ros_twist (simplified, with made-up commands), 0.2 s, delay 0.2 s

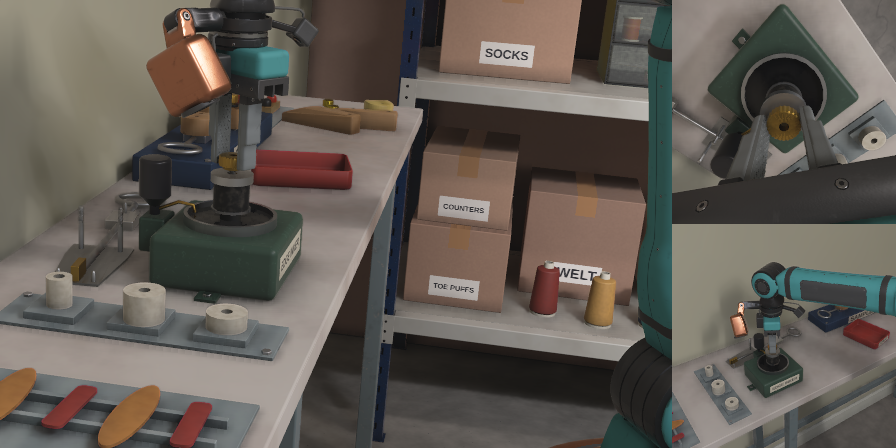R 471 494 138, 0 0 -100, -99 13 0, 30. Camera -197 1373 414, 49 -82 -30, -84 -53 7

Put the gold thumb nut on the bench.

twist: {linear: {x: -0.001, y: 0.001, z: 0.002}, angular: {x: -0.01, y: 0.01, z: 0.58}}
gripper: {position: 0.000}
